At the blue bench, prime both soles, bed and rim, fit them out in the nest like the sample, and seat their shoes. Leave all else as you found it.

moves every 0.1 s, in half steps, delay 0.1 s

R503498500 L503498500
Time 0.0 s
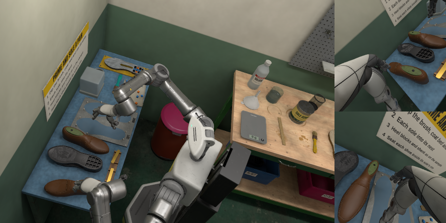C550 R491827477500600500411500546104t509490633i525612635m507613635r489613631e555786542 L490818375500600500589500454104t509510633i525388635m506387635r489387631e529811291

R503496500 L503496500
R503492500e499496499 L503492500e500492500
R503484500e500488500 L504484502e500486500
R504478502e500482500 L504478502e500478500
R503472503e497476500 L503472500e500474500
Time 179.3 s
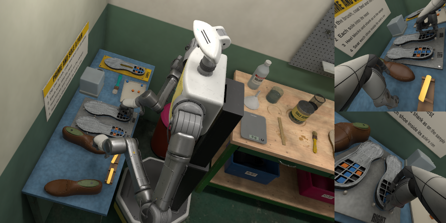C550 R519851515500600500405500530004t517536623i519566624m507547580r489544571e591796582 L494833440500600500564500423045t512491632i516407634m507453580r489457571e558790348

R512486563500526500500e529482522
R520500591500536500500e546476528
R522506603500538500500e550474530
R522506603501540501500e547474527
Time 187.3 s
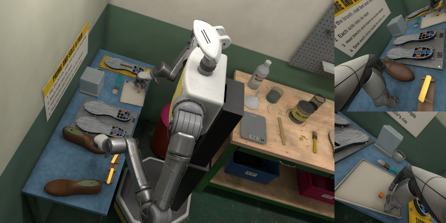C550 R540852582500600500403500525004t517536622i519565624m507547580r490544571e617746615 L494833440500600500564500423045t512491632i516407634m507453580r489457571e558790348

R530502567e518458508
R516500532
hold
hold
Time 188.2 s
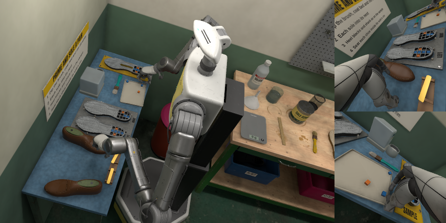C550 R543853588500600500403500525004t517536622i519565624m507547580r490544571e619741615 L494833440500600500564500423045t512491632i516407634m507453580r489457571e558791348

hold
hold
R496512493500502500500
R492524488500506500500
R493524493
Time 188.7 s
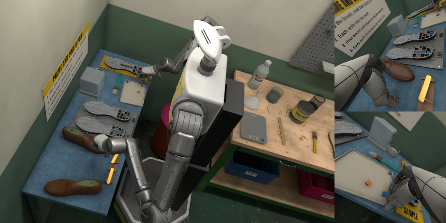C550 R542855587500600500403500526004t517536622i519565624m507547580r490544571e619744615 L494833440500600500564500423045t512491632i516407634m507453580r489457571e558791348

R499518496
R501508499
hold
hold
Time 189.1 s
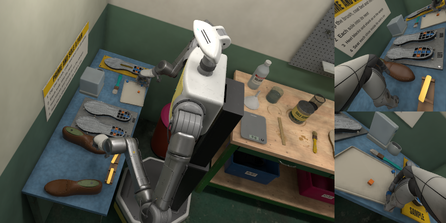C550 R541858587500600500404500527004t517536622i519565624m507547580r490544571e619747614 L494833440500600500564500423045t512491632i516407634m507453580r489457571e558791348

Rt501503500i500496500
Rt501504500i500495500
Rt501504500i500495500
Rt501504500i501495500
Rt500502499i500497498
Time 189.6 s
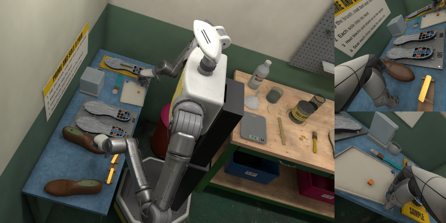C550 R541858587500600500404500527000t518538622i519562625m507547580r490544571e619747614 L494833440500600500564500423045t512491632i516407634m507453580r489457571e558791348

Rt500504498i500496497m500500497r500500497
R501488499
R500468497t501506498i501495498m500500496r500500497
R494460479m500500497r500500497
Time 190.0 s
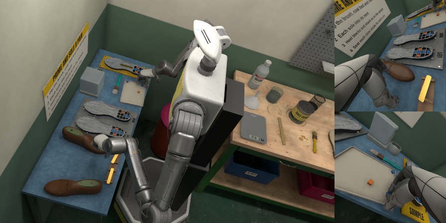C550 R541855587500600500404500527000t518538622i519561624m507547577r490544568e619745614 L494833440500600500564500423045t512491632i516407634m507453580r489457571e558791348

R481470444500500497500m500500497r500500497
R469482417499500493500m500500497r500501497e458534499
R465488407500502492500e449552493
R465490404500502492500m500500497e449562487
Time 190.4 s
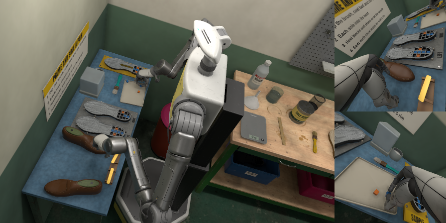C550 R535851572504600499404504528000t518538622i519562624m507547573r490545564e612750614 L494833440500600500564500423045t512491632i516407634m507453580r489457571e558790348

R465490404497500491500
R465488404497500491500
R465488404500500492500
R465490404500500492500e435576460
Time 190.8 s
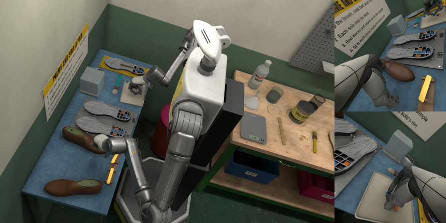C550 R528849551510599498405510528000t518538622i519562624m507547571r490545564e601766608 L494833440500600500564500423045t512491632i516407634m507453580r489457571e558790348

R463490405499502493500e431572455
R463490405499502493500e430572448
R463494405497500491500e430568440
R465502407497500491500e430564434
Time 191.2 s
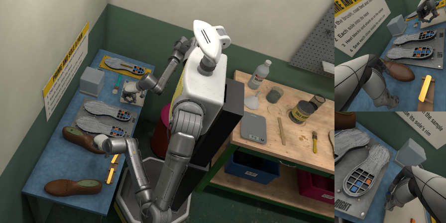C550 R521847533515599497406515529000t518538622i519562624m507547571r490545564e585782597 L494833440500600500564500423045t512491632i516407634m507453580r489457571e558790348

R466516408499500493500e433560428
R475518430500500494500
R488508467
hold
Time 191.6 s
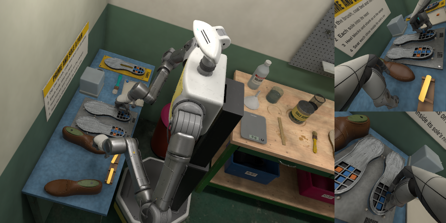C550 R514850516521598497407521529000t518538622i519562624m507547571r490545564e575791585 L494833440500600500564500423045t512491632i516407634m507453580r489457571e558790348

hold
hold
hold
hold
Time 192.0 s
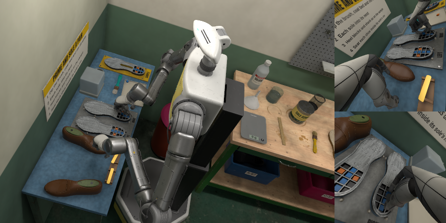C550 R514850516521598497407521529000t518538622i519562624m507547571r490545564e575791585 L494833440500600500564500423045t512491632i516407634m507453580r489457571e558790348

R501500501
hold
hold
R501498501
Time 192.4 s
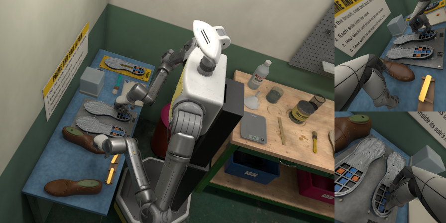C550 R514850516521598497407521529000t518538622i519562624m507547571r490545564e575791585 L494833440500600500564500423045t512491632i516407634m507453580r489457571e558790348

hold
R501500501
R501508499
R501514499
R499510501
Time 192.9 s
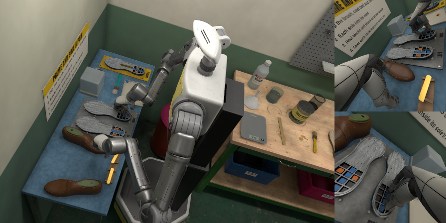C550 R514852516521598497407521529000t518538622i519562624m507547571r490545564e576792585 L494833440500600500564500423045t512491632i516407634m507453580r489457571e558790348

R499504501500502503500
R503502500502502520500
R510504499506500536500
R511506498506500530500e534506498
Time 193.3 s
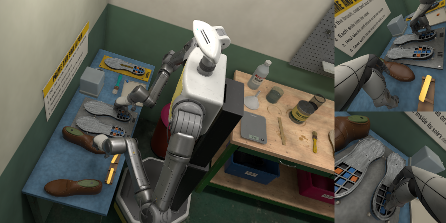C550 R513853516507600499405507530000t518538622i519561624m507547571r490545564e581793584 L494833440500600500564500423045t512491632i516407634m507453580r489457571e558790348

R509508497502500517500
hold
hold
hold
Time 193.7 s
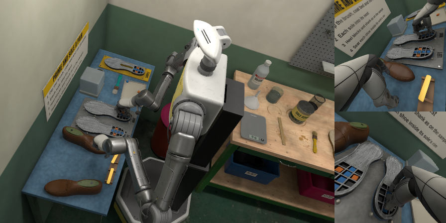C550 R514854516500600500405500530000t518539622i519562624m507547571r490545564e583793584 L494833440500600500564500423045t512491632i516407634m507453580r489457571e558790348

hold
hold
hold
Rt500502499i500497499
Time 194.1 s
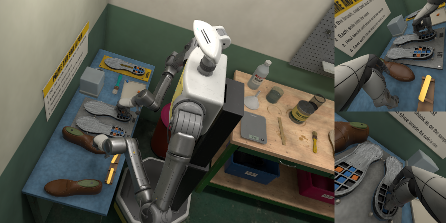C550 R514854516500600500405500530000t518539622i519562624m507547571r490545564e583793584 L494833440500600500564500423045t512491632i516407634m507453580r489457571e558790348

Rt500501500i500499500
R501498501t500499500i500501500
hold
R503498500t500498500i500502500
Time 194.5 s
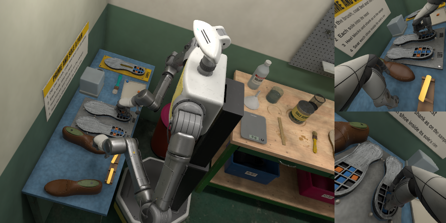C550 R514854516500600500405500530001t518538622i519562624m507547571r490545564e583793584 L494833440500600500564500423045t512491632i516407634m507453580r489457571e558790348

Rt500497500i500504500m500500504r500499503
Rt500499500m500500506r500499505
Ri500502499m500500507r500499505
R501490501r500500504
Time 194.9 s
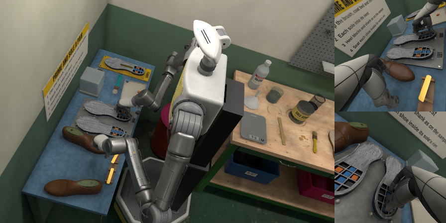C550 R514854516500600500405500530004t517536622i519566624m507547577r490544569e583793584 L494833440500600500564500423045t512491632i516407634m507453580r489457571e558790348

R501474501m500500503
R511472517501502501500
R524484546501506501500
R534496572500508500500e542460551
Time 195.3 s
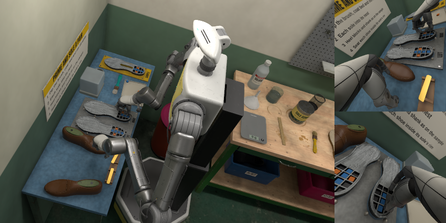C550 R517849523500600500406500533004t517536622i519566624m507547580r490544571e586790588 L494833440500600500564500423045t512491632i516407634m507453580r489457571e558790348

R538502585500508500500e546448558
R540504586500510500500e551446554
R540506586500510500500e552442550
R540504586500510500500e549440547
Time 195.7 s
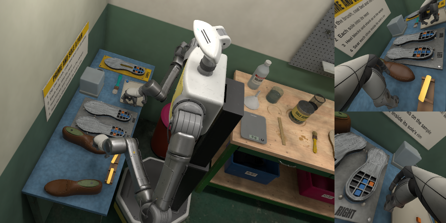C550 R524851539500600500408500538004t517536622i519566624m507547580r490544571e597779600 L494833440500600500564500423045t512491632i516407634m507453580r489457571e558790348

R540504586500510500500e547438541
R541504585500510500500e544436538
R541504585500510500500e540436534
R541506585501510501500e536436529
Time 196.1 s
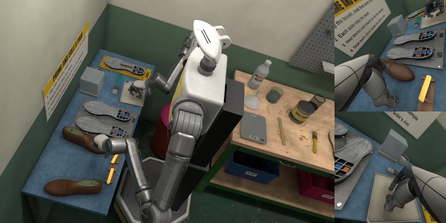C550 R533852558500600499411500545004t517536622i519566624m507547580r490544571e607764609 L494833440500600500564500423045t512491632i516407634m507453580r489457571e558790348

R540504586501510501500
R532502566501508499500
R515500530
hold
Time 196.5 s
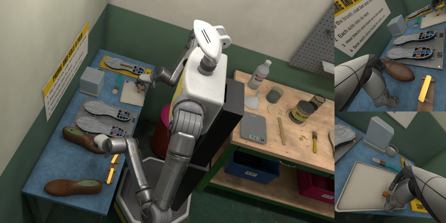C550 R539853572500600500413500550004t517536622i519566624m507547580r490544571e612754612 L494833440500600500564500423045t512491632i516407634m507453580r489457571e558790348

R500498497
hold
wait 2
R503498497
hold
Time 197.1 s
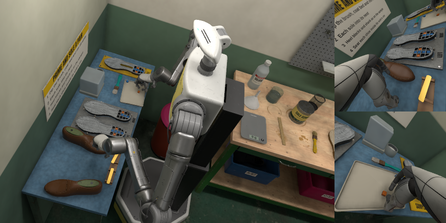C550 R539852572500600500413500550004t517536622i519566624m507547580r490544571e612755612 L494833440500600500564500423045t512491632i516407634m507453580r489457571e558790348

hold
hold
R492512497499498501500
R485526495499496501500
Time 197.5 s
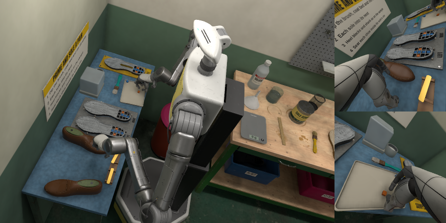C550 R538854571500600500413500550004t517536622i519566624m507547580r490544571e612755612 L494833440500600500564500423045t512491632i516407634m507453580r489457571e558790348

R489526497
R499518499
R501508499
hold
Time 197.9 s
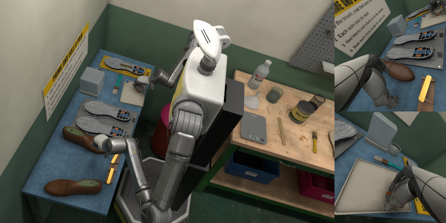C550 R537858571500600500413500549004t517536622i519566624m507547580r490544571e611759611 L494833440500600500564500423045t512491632i516407634m507453580r489457571e558790348

R501498499
Rt500502500i499499500
Rt501505500i500495500
Rt501505500
Rt501505500i501495500
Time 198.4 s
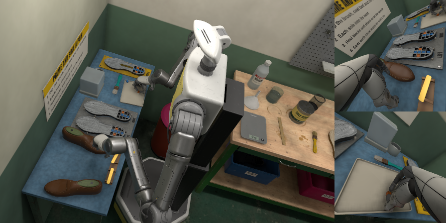C550 R537858571500600499413500549000t518540623i519563624m507547580r490544571e611759611 L494833440500600500564500423045t512491632i516407634m507453580r489457571e558790348

Rt500502499i500499499
Rt501504498i501496498m500500498r500500498
R501496499m500500496r500500497
R501478499t501505498i501495498r500500497
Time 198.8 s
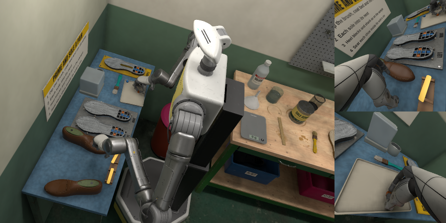C550 R537858571500600499413500549000t518540622i519563624m507547578r490544569e611759611 L494833440500600500564500423045t512491632i516407634m507453580r489457571e558790348

R499460493m500500497r500500497e493478512
R487464463500496497500m500500497r500500497e479502504
R473478430499492493500e462536489
R465486410499492490500m500500497r500501498e450558479
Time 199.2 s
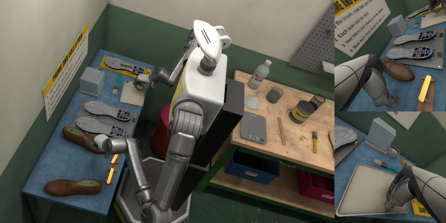C550 R535852566501600499412501547000t518540622i519563624m507547574r490544566e607760611 L494833440500600500564500423045t512491632i516407634m507453580r489457571e558790348

R462486404497490491500e443564471
R462486404497490491500e440566466
R463488405497490491500e435564460
R465488404496492490500e431562455
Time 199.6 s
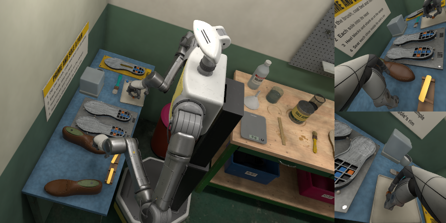C550 R527849546508600498409508541000t518540622i519563624m507547572r490545564e595774604 L494833440500600500564500423045t512491632i516407634m507453580r489457571e558790348

R465488404496492490500e428560450
R463490405497490491500e425556444
R462494407497490491500e424552440
R463506408497492491500e429548435
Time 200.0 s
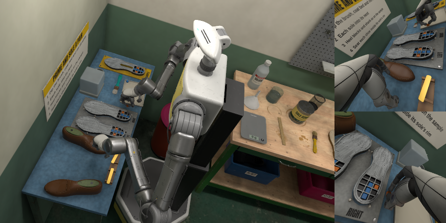C550 R519847525515599497407515534000t518540622i519563624m507547572r490545564e579787592 L494833440500600500564500423045t512491632i516407634m507453580r489457571e558790348

R467518415497492491500e438540434
R480514450e465522459
R496504484
hold
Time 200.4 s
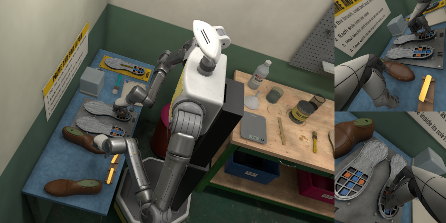C550 R513850510520598497407521530000t518540622i519563624m507547572r490545564e570792582 L494834440500600500564500423045t512491632i516407634m507453580r489457571e558790348

hold
R501498501
hold
R499500501
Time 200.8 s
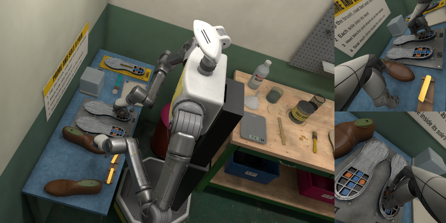C550 R513850511520598496407520530000t518540622i519563624m507547572r490545564e570792583 L494833440500600500564500423045t512491632i516407634m507453580r489457571e558790348

hold
R501498501
hold
hold
hold
